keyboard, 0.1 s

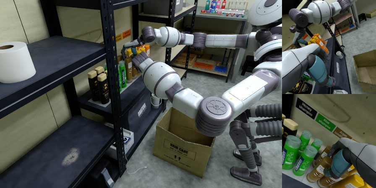R -97 545 1307, -16 98 10, -87 -19 46, 48, tips 21 23 153, 29 93 154, 6 92 154. L 41 581 1011, 2 99 15, -11 15 -98, 74, tips 21 -11 153, 30 -105 155, 6 -105 155. Base. Camera 1339, 0 55 83, 100 0 0

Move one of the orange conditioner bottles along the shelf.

R> d2 r9 w1 z2
